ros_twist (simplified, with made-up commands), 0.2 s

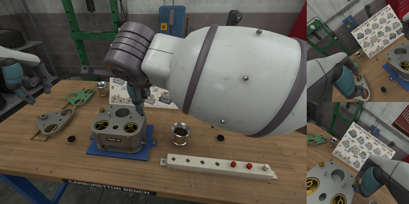R 760 -41 987, 6 0 -100, 100 5 6, 2, tips 22 41 153, 25 72 155, 8 56 79. L 702 280 1044, 0 1 -100, -100 2 0, 23, tips 21 -28 154, 23 -88 155, 8 -54 93. Camera 385 -147 1284, 80 14 -59, 16 -99 -1

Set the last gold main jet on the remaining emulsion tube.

right_twist: {linear: {x: -0.003, y: -0.004, z: -0.025}, angular: {x: -0.03, y: -0.04, z: 0.00}}
right_gripper: {position: 0.000}
right_thumb: {thumb_x: 0.000, thumb_y: 0.000, thumb_z: 0.000}
right_index: {index_x: 0.000, index_y: 0.000, index_z: 0.000}
right_middle: {middle_x: 0.000, middle_y: 0.000, middle_z: 0.000}
left_twist: {linear: {x: 0.000, y: -0.001, z: 0.000}, angular: {x: 0.00, y: 0.00, z: 0.00}}
left_gripper: {position: 0.023}
left_thumb: {thumb_x: 0.000, thumb_y: 0.000, thumb_z: 0.000}
left_index: {index_x: 0.000, index_y: 0.000, index_z: 0.000}
left_middle: {middle_x: 0.000, middle_y: 0.000, middle_z: 0.000}
